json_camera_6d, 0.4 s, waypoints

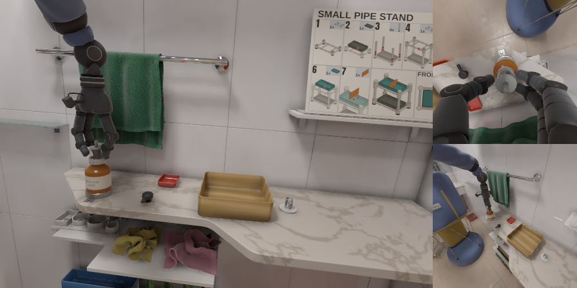R -348 17 676, -6 97 25, -90 -16 41, 41, tips 0 -32 177, 15 31 178, -15 31 178. Camera 345, 7 -97 -25
{"arm": {"position": [-0.348, 0.017, 0.676], "rotation": [-0.432, 0.198, -0.880, -0.900, -0.161, 0.405], "gripper": 0.041, "thumb": [0.000, -0.032, 0.177], "index": [0.015, 0.031, 0.178], "middle": [-0.015, 0.031, 0.178]}}

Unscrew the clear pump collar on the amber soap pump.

{"arm": {"position": [-0.349, 0.017, 0.675], "rotation": [-0.926, 0.037, -0.376, -0.373, -0.252, 0.893], "gripper": 0.041, "thumb": [0.000, -0.032, 0.176], "index": [0.015, 0.031, 0.179], "middle": [-0.015, 0.031, 0.178]}}
